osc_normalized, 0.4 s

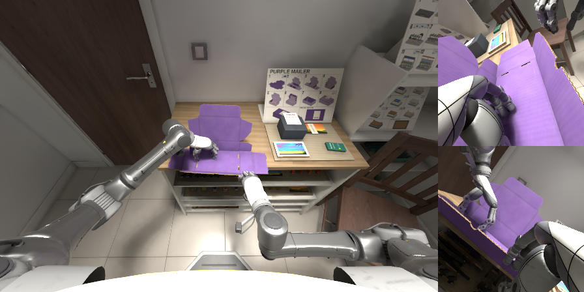R 421 -100 868, 49 7 -87, 86 14 49, 27, tips 15 29 134, 25 72 135, 6 72 135, -12 73 131. L 583 65 839, 0 -1 -100, -27 96 -1, 59, tips 12 -13 134, 25 -88 135, 6 -88 135, -11 -89 131. Base. Head 0 50. Camera 128 -1 1472, 64 0 -77, 0 -100 0

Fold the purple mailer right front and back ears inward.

[0.125, -0.222, -0.087, -0.066, 0.277, 0.281, 0.48, 0.000, 0.000, 0.000, 0.000, 0.000, 0.000, 0.000, 0.000, 0.000, 0.000, 0.000, 0.000, 0.000, -0.002, 0.000, 0.000, 0.000, 0.000, -0.11, 0.000, 0.000, 0.000, 0.000, 0.000, 0.000, 0.000, 0.000, 0.000, 0.000, 0.000, 0.000, 0.000, 0.000, 0.000, 0.000, 0.000]
